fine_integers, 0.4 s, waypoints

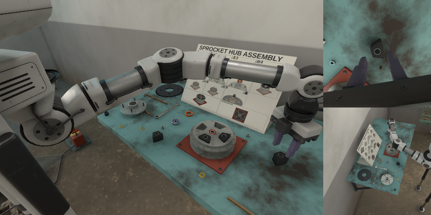R 575 -556 67, 0 1 -100, -74 -67 -1, 40. Base. Camera 75 -438 500, 71 44 -55, 47 -88 -9
57508,-55624,6710,-28626,12684,28,4046,0,0,0

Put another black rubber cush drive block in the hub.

57593,-55934,3870,-28562,12894,-94,4046,2,1,-1
